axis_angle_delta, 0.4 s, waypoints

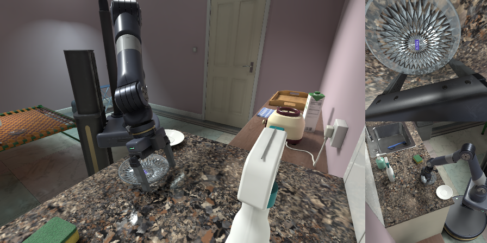R 142 -507 22, 27 -23 -94, 65 76 0, 110. Camera 127 -930 351, 17 91 -38, 98 -19 0

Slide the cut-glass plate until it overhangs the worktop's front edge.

position: -4.3 3.8 0.0; rotation: 0.64 0.75 0.17 0.2
